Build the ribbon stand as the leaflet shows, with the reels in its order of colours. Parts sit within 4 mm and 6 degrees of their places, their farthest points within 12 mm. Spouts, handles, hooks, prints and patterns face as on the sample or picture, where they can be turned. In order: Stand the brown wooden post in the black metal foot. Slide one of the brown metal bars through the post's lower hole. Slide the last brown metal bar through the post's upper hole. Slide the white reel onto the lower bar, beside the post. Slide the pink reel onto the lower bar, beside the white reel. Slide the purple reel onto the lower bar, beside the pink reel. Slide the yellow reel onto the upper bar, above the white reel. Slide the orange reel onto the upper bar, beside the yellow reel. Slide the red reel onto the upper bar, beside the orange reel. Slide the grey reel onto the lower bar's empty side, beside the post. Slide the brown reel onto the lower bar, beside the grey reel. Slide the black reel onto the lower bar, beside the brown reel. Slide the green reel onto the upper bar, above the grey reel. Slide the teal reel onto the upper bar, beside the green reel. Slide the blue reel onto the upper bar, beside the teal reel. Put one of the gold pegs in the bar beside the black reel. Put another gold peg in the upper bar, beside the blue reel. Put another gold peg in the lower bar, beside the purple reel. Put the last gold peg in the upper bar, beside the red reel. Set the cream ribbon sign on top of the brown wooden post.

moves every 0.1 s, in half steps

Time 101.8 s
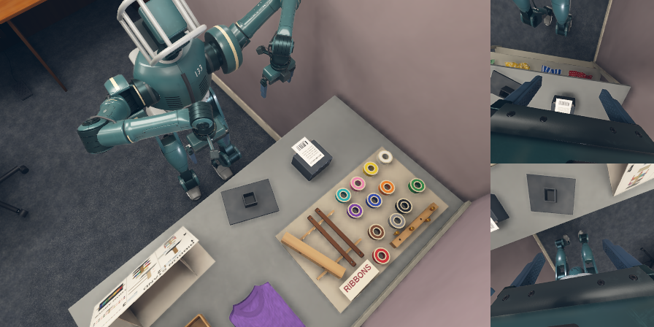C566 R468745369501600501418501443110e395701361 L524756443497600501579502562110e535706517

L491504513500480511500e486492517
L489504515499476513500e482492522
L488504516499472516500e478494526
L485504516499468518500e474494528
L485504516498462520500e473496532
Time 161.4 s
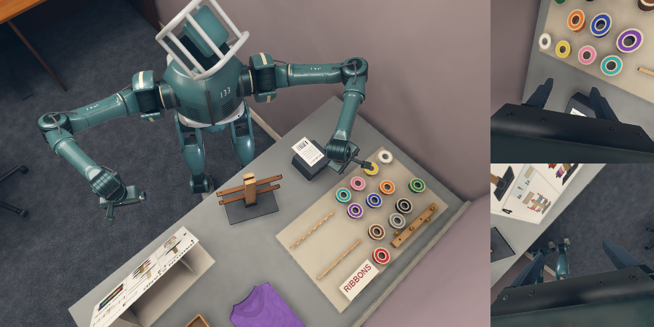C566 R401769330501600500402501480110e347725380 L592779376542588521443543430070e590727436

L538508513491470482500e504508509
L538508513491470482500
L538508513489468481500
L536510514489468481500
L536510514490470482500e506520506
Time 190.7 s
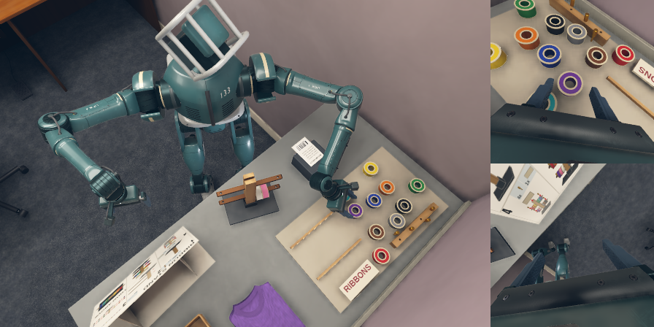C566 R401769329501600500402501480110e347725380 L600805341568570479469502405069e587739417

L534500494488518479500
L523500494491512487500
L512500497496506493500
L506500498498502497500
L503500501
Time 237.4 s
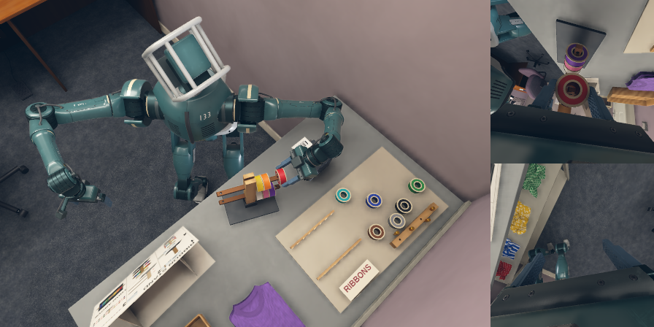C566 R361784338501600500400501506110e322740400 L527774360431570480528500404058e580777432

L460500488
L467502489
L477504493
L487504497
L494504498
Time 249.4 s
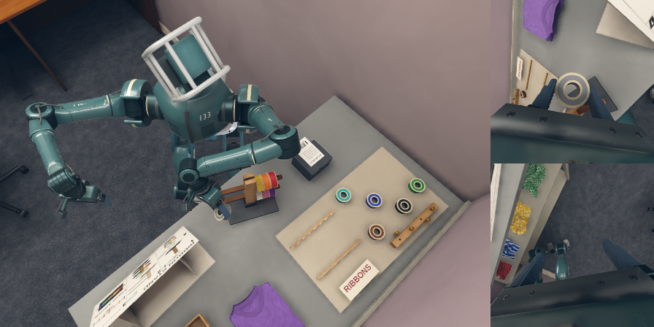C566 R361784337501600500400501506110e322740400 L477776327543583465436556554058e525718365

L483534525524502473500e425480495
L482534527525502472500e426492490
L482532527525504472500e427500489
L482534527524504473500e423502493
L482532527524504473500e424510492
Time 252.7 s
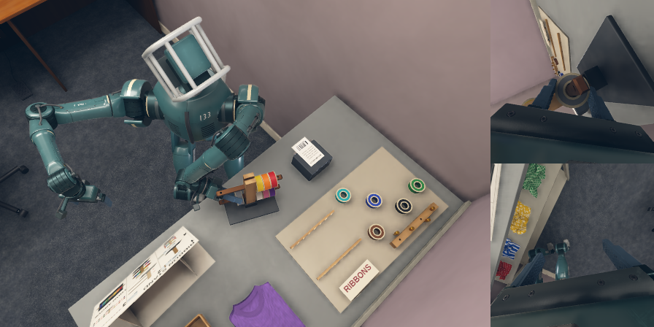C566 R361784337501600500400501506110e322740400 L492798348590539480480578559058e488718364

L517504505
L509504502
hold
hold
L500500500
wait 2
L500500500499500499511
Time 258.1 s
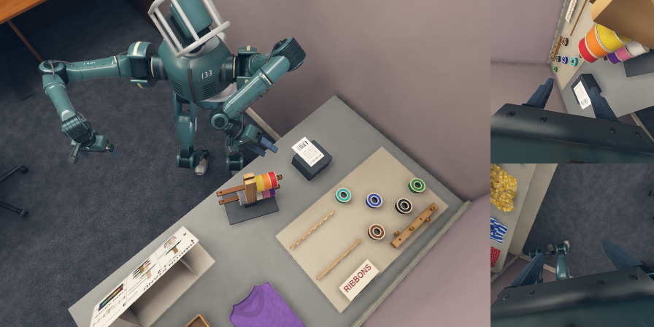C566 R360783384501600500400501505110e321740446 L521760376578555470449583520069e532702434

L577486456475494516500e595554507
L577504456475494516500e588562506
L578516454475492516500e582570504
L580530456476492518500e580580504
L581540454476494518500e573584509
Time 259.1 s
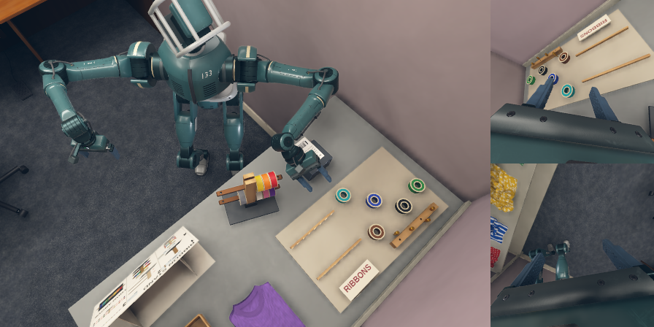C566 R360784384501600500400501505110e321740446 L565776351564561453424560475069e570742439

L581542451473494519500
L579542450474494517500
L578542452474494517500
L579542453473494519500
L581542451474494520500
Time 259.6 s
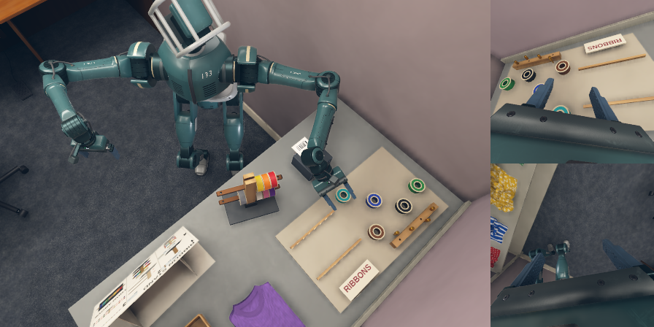C566 R360784384501600500400501505110e321740446 L588788338557558442418538457069e573752442

L579544450474494520500
L578542449473494519500
L578540449473494519500
L576540450473494519500
L575540452474496517500
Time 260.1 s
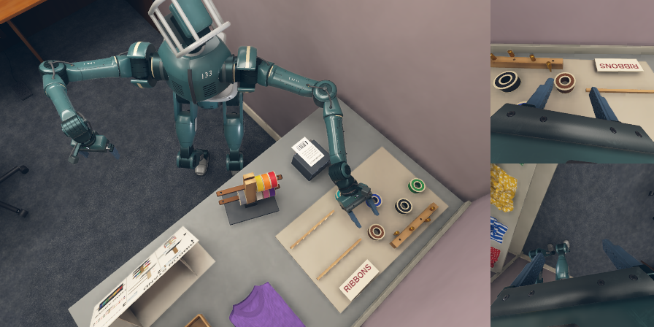C566 R360784384501600500400501505110e321740446 L611799325552553433417512445069e571757436

L567536455477496517500
L548526465482496514500
L527514476488498508500
L510504485
hold
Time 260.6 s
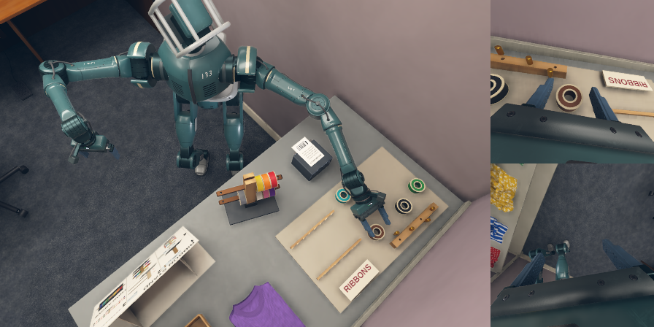C566 R360784384501600500400501505110e321740446 L622804319550549428418499442069e565762426

L498500496499500501500
hold
hold
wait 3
L497500497
hold
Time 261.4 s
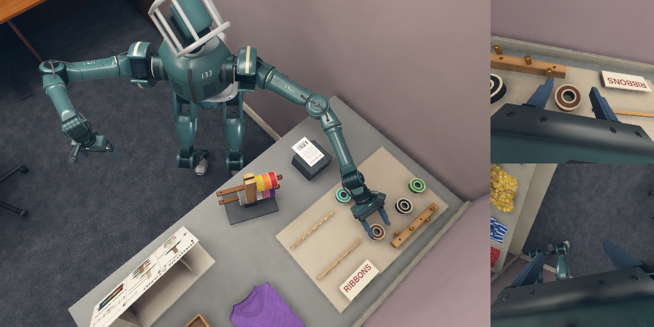C566 R360784384501600500400501505110e321740446 L621804318550548428418498442069e565763425

hold
hold
L500510500
L500522500
L500530500
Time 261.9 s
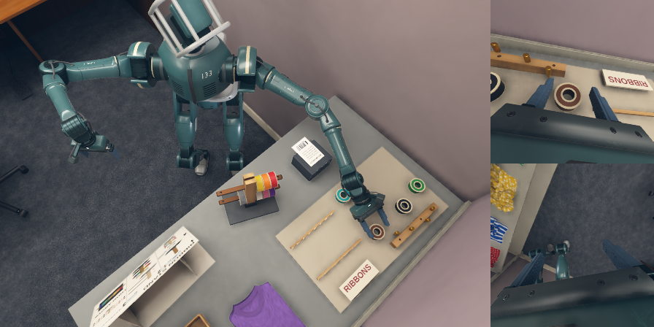C566 R360784384501600500400501505110e321740446 L621807318550548428418498442069e565764425

L499532499
L499530499
L499528499
L500520500
L500512500
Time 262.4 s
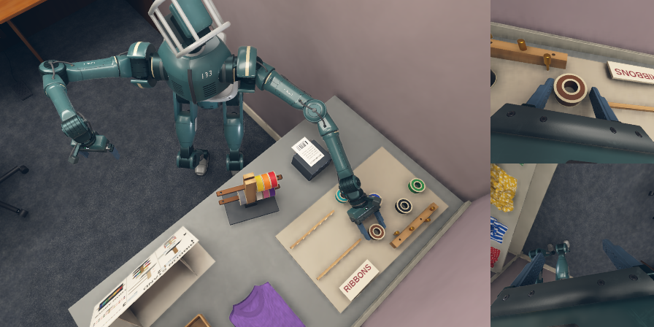C566 R360784384501600500400501505110e321740446 L621814318550548428418498442069e563767423

hold
hold
L500500500500500500482
hold
hold
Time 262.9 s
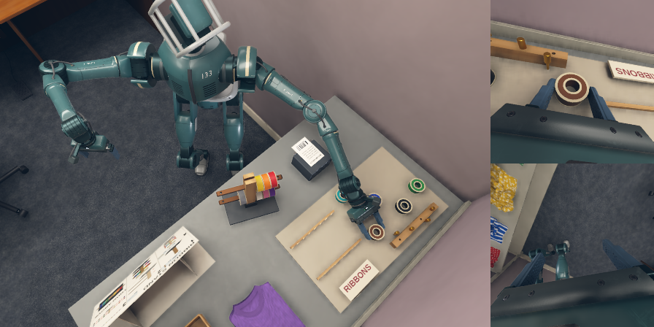C566 R360784384501600500400501505110e321740446 L621815318550548428418498442059e563768423

hold
hold
hold
L500488500
L499472499
L492452500501500499500
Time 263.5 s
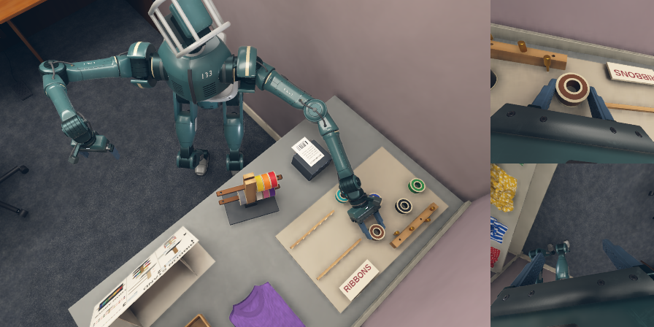C566 R360784384501600500400501505110e321740446 L621812318550548428418498442058e564766424

L479438500502502494500
L453436496505504488500e514456520
L429436493506506484500
L414436491509508481500
L410438492509508478500
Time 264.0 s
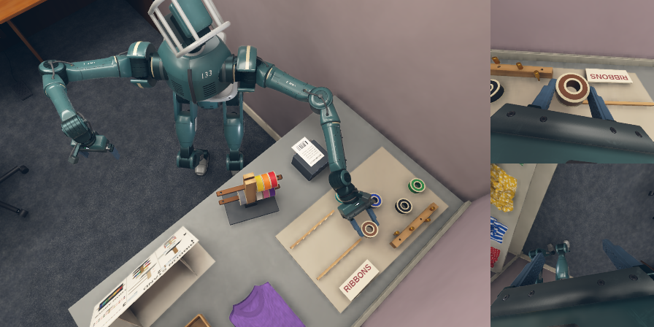C566 R360784384501600500400501505110e321740446 L606795317552546428416511446058e567756429

L409440491509508478500
L407440490509508481500
L406442491509508481500e485466487
L405444493512506481500
L403448494515504484500
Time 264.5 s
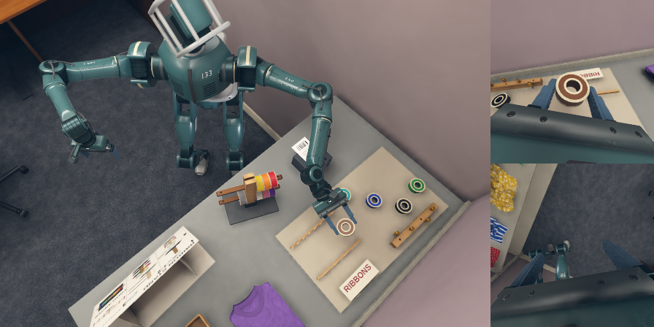C566 R360784384501600500400501505110e321740446 L581779315556542429417532454058e564748427

L402452496516504488500
L402456499518502492500
L401458500519500493500
L397462502522500496500e443456462
L395466503524498497500
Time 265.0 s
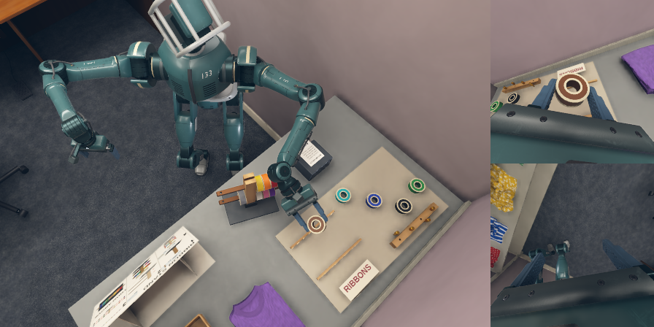C566 R360784384501600500400501505110e321740446 L553767315558550436419546463058e553738418

L396470506524498497500
L397476507523498499500
L397482510525500499500
L396490512527500497500
L396502514527502494500
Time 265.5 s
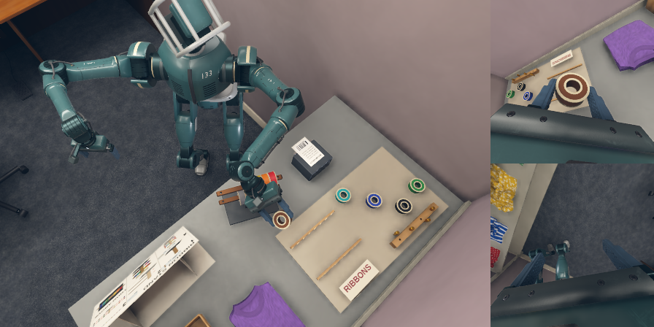C566 R360784384501600500400501505110e321740446 L525761317560562450421556475058e532731408

L395512516527504494500
L396520520525506493500
L399524523526506491500
L406530524525510490500
L413534522522512487500
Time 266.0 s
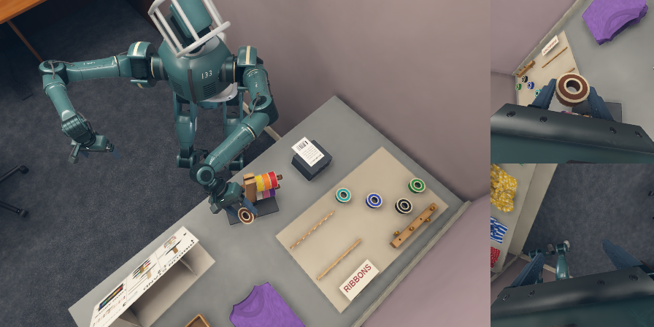C566 R360784384501600500400501505110e321740446 L497767323562569462425566495058e511732401

L425538524519514485500
L433540524519518482500
L445540523516522479500e464506498
L453542523513524479500
L457544524511526478500
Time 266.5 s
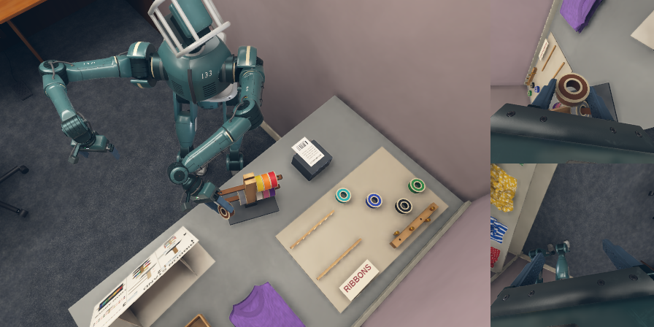C566 R360784384501600500400501505110e321740446 L480777329567563461439577519058e499735399

L459546522510528477500
L462546522510528477500
L462546522511526475500
L460546524511526475500
L462544522510526477500
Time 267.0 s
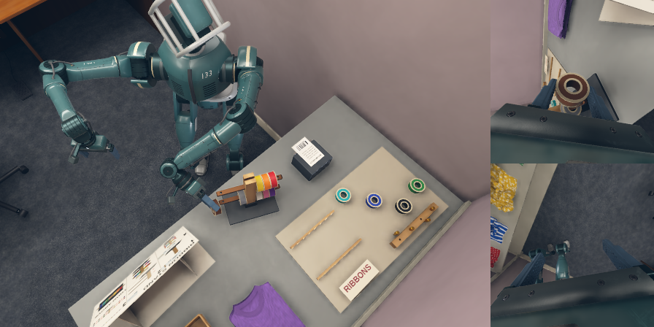C566 R360784384501600500400501505110e321740446 L469790336569551449466585540058e493739398

L471538520507524480500
L487528518505518486500
L502516513504508493500
L513504506
L511500502500500500500
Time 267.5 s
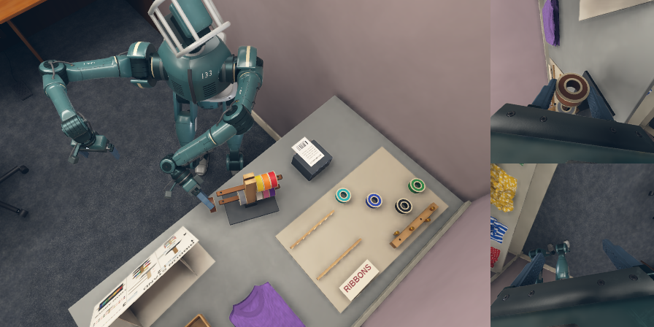C566 R360784384501600500400501505110e321740446 L466796340567546442482586547058e492740398

hold
hold
hold
hold
L503500503
L507500504
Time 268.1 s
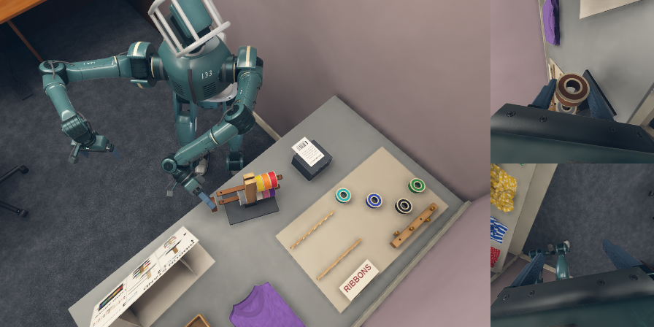C566 R360784384501600500400501505110e321740446 L467796340567546442482586547058e492740398

L513500504
L520500505
L526500507499500499500
L532500510
L540500512
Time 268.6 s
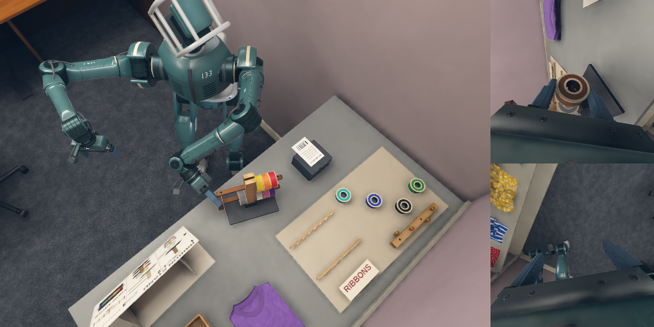C566 R360784384501600500400501505110e321740446 L474797342567545442482587547058e498738398

L546502514
L549502514
L545502513
L536504511
L526506510
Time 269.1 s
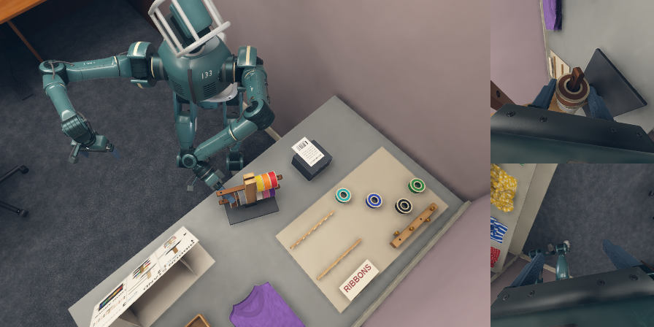C566 R360784384501600500400501505110e321740446 L486797345567545442482587546058e509735399

L516504506
L507502501
L503502500
hold
hold
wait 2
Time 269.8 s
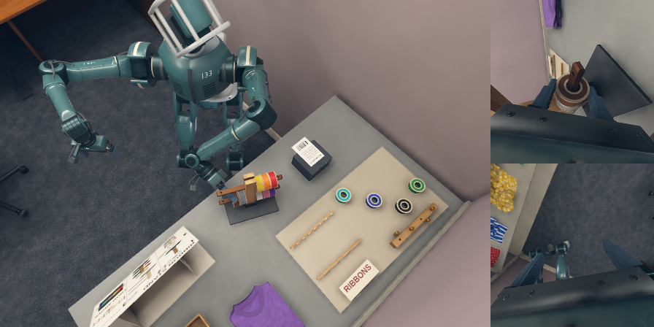C566 R360784384501600500400501505110e321740446 L487798346568545442482587546058e510735400

L500500500500500500511
hold
hold
hold
L497498503
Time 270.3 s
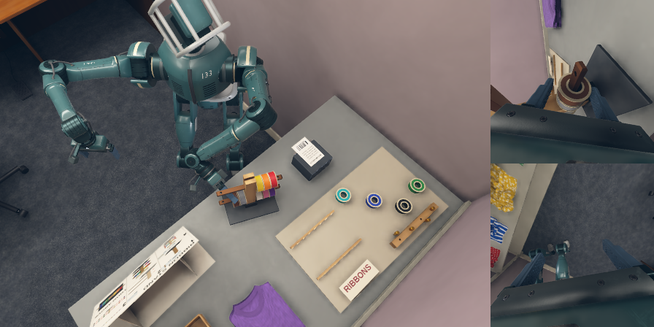C566 R360784384501600500400501505110e321740446 L487798346568545442482587546069e510735400

L491494508
L481486515
L469478526
L466468532500500497500
L474456533498502496500
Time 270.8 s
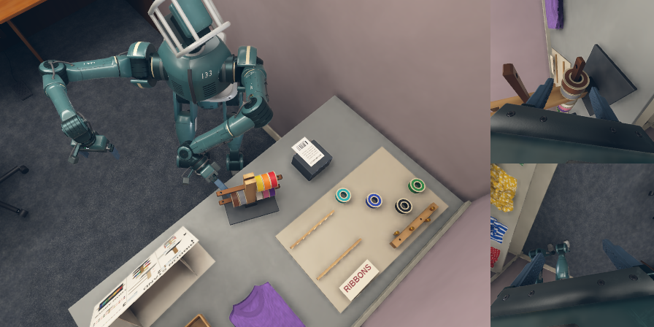C566 R360784384501600500400501505110e321740446 L481792352568544441483587546069e507732400

L488440529498504493500e486448525
L503420524495506490500e494426540
L515404522494508486500e513428546
L524396518495510485500e530436548
L527392518495510485500e527430559
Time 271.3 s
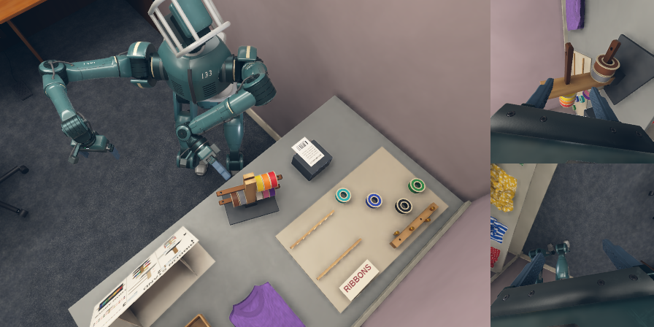C566 R360784384501600500400501505110e321740446 L483768358567534434497590543069e509716411

L528390517492510485500e524428572
L528394517491510486500e531442570
L533398514491508489500e543458563
L540406509491504495500
L547414507490500502500e561486543
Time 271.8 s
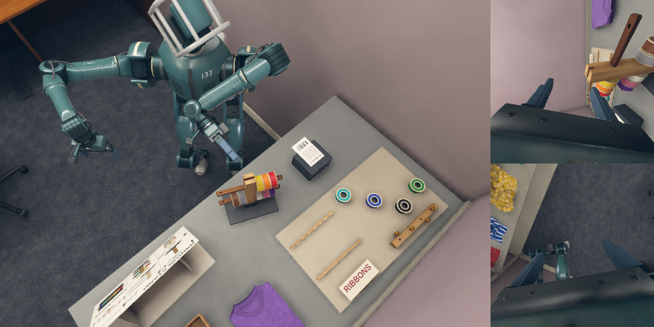C566 R360784384501600500400501505110e321740446 L493740362565522427507593535069e519701428

L553424504489498509500e567498536
L562434499488496516500
L569444495486492522500
L575452491483490528500
L579464487483488531500
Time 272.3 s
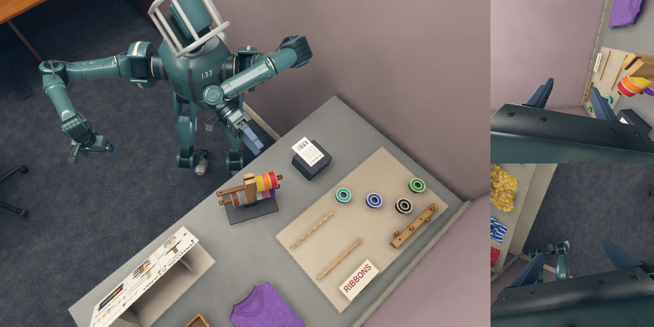C566 R360784384501600500400501505110e321740446 L511724361564526428486596523069e538703438

L581478487483488531500
L583494485485490529500e568550505
L584506484483490528500e571564499
L590522481483490528500
L590534481483490525500e563568508
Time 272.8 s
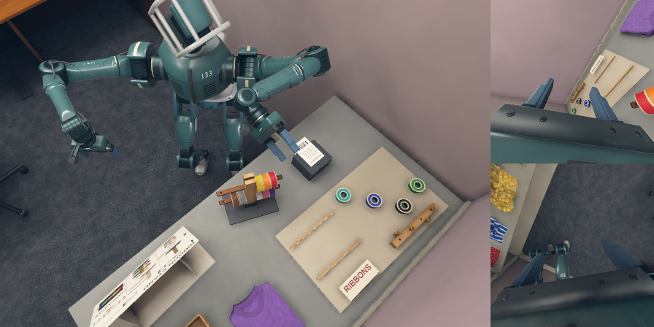C566 R360784384501600500400501505110e321740446 L534726357563533430458591505069e556717440

L591544482483490525500e561576509
L594552479483490525500e555574517
L594556479482490524500e547568523
L594556479482490524500e541566526
L591556479482490524500e536562526
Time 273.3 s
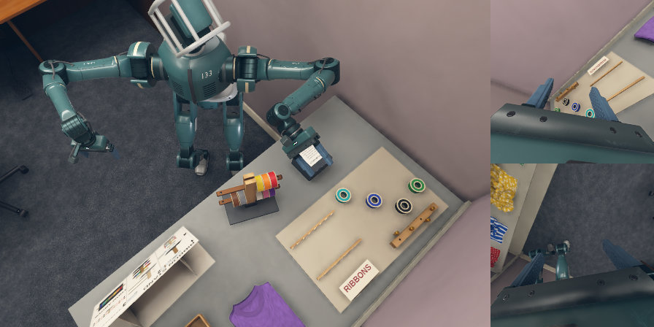C566 R360784384501600500400501505110e321740446 L560740351562536430439578486069e570736445

L591558479482490524500e530558527
L592558481484490524500e526554528
L591558485484490524500e520550526
L591558488483490522500
L590560489484490521500
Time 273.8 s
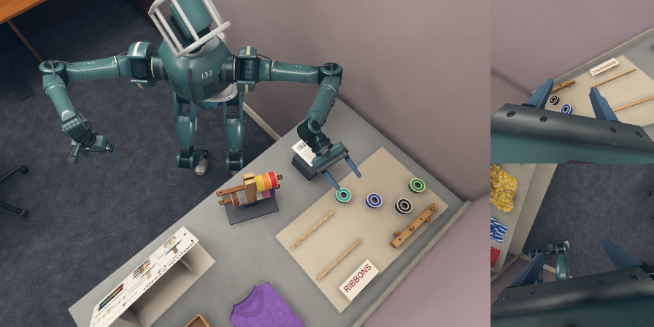C566 R360784384501600500400501505110e321740446 L585756346560538430426559468069e576751452

L589562493486488522500
L589562496487488521500
L588562498487488521500
L588564498487488521500
L586564499487488521500
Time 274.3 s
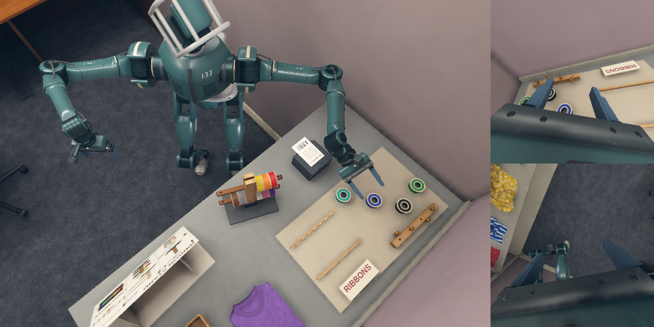C566 R360784384501600500400501505110e321740446 L609773345560542432420538453069e578758456

L588566501487486521500
L588564498487486521500
L586562496488488519500
L586564499488488519500
L586564499487488521500
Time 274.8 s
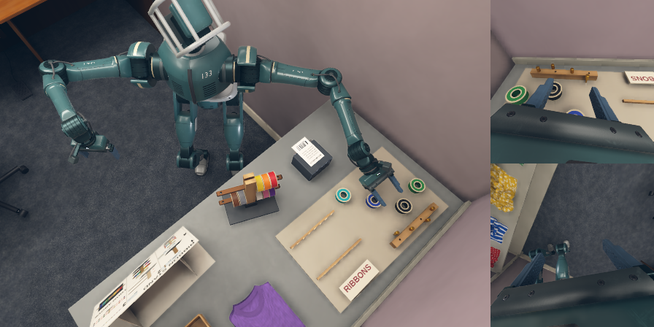C566 R360784384501600500400501505110e321740446 L633791345560546435422516439069e577759453

L582562498487488521500
L575556497490488518500e482514442
L565548496492490515500e478528440
L545536497494494510500e482528451
L527522497495496506500e484520464
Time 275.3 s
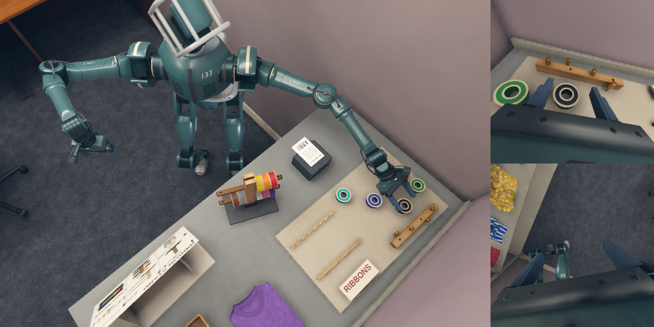C566 R360784384501600500400501505110e321740446 L651804344559548436427500432069e573764439

L513510498497498503500
hold
L500502500501500501500
hold
hold
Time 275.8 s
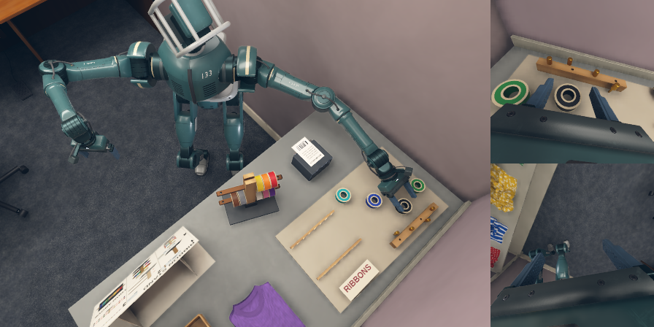C566 R360784384501600500400501505110e321740446 L652805344559549436427499432069e571765436

L503510500
L504522501
L501530501
L500532500
L499530499
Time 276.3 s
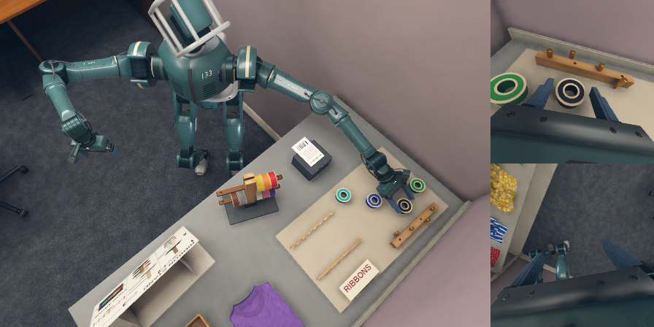C566 R360784384501600500400501505110e321740446 L652811344559549436427499432069e570768434

L500528500
L500520500
L500512500
L500506500
hold
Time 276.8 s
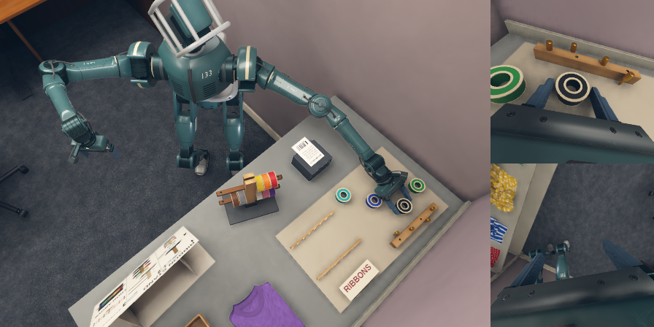C566 R360784384501600500400501505110e321740446 L652815344559549436427499432069e569772432

hold
L500500500500500500482
hold
hold
hold
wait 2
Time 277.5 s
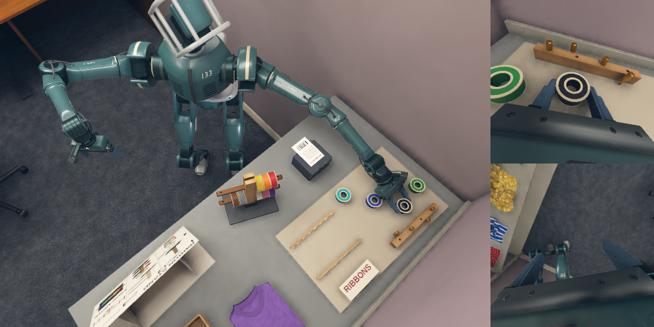C566 R360784384501600500400501505110e321740446 L652815344559549436427499432057e569772432

L501488501500500500493
L500472500500500500504
L490452496
L475442491501504499500
L451442483501510496500
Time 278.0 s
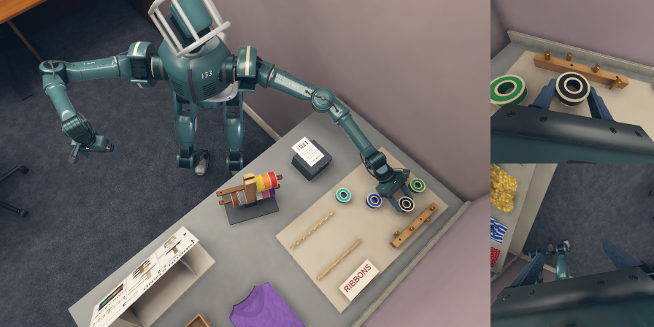C566 R360784384501600500400501505110e321740446 L650806343559549436426499432057e572765436

L425446473501514496500
L409450467501518496500
L405452466502518494500
L402452463502518494500
L400452462502520494500
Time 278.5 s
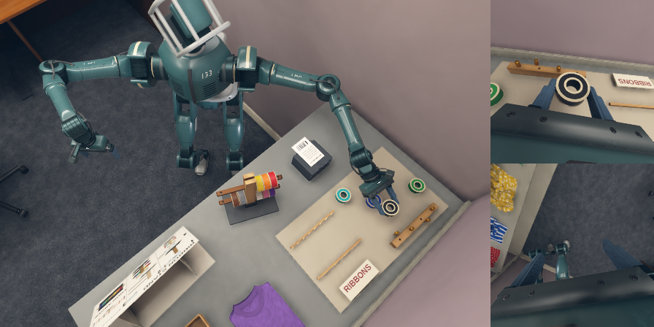C566 R360784384501600500400501505110e321740446 L626792335551547428417504444057e575759445

L402454463501520493500
L402454463501518493500e496480496
L400454465502518494500
L400452467504518493500
L399454469505518494500
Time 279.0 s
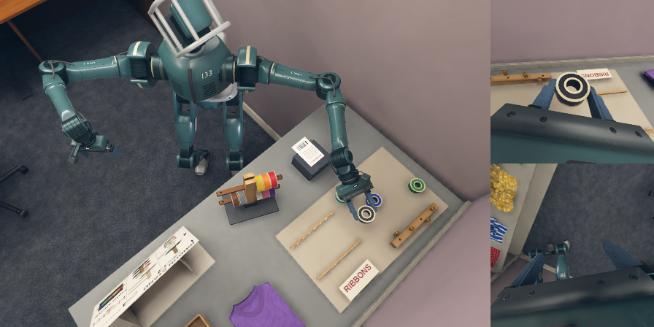C566 R360784384501600500400501505110e321740446 L599779326541546421409511460057e574755444

L401456470505520494500
L399456475507520493500
L398458479508518494500e483472474
L397458480509518492500e478466470
L396460482511518491500e475468467
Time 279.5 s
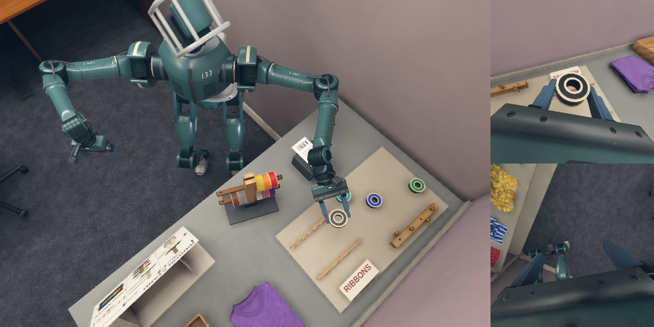C566 R360784384501600500400501505110e321740446 L571767319529549418405520478057e570748437

L394462486512520492500e473466468
L396462488512520492500e470464468
L396460488511518491500e465464464
L395462489511518491500e460464461
L395470492514516491500e455464463
